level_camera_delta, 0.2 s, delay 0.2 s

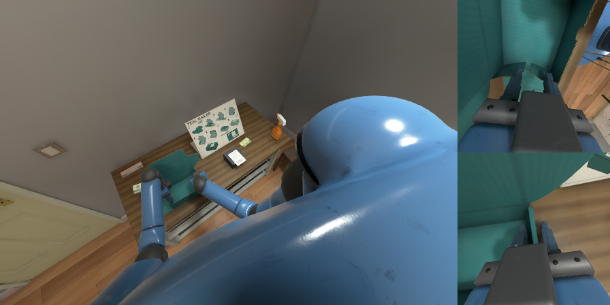R -197 875 406, -28 76 59, 83 -12 54, 32. L -335 832 266, 3 100 -5, 53 -6 -84, 46. Base. Camera 908, 0 84 55, 100 0 0

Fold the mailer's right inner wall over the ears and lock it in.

R502511505502501499468 L498514500500500500499 B500500500
